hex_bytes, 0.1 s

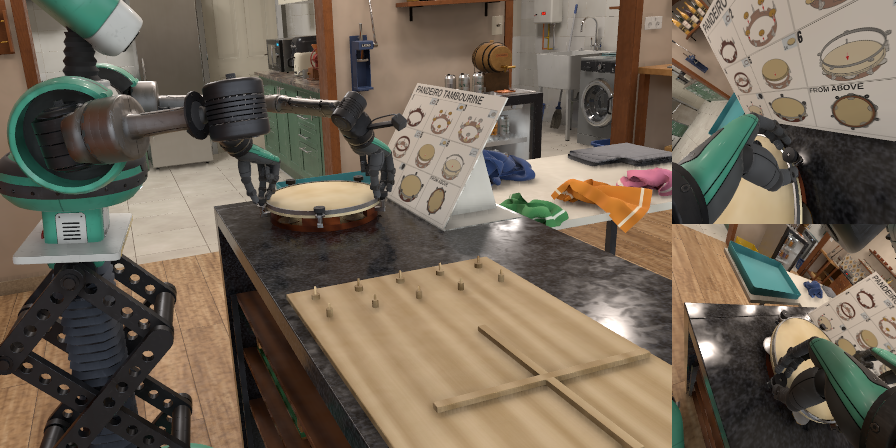R -196 377 1437, 3 100 3, 57 -4 82, 16, tips 15 32 124, 25 61 125, 6 64 125, -10 43 56, -22 42 51. L 80 375 1428, 2 100 2, -44 3 -90, 35, tips 15 -22 125, 24 -72 126, 6 -72 126, -10 -40 66, -21 -39 60. Base. Camera 444, -2 30 95, 100 6 0

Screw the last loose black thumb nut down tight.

800800800800800800FC9800800800800800800800800800800800800800800800800800800800800800A8C7FF7E780080080D80080080C800800800800800800800800800800
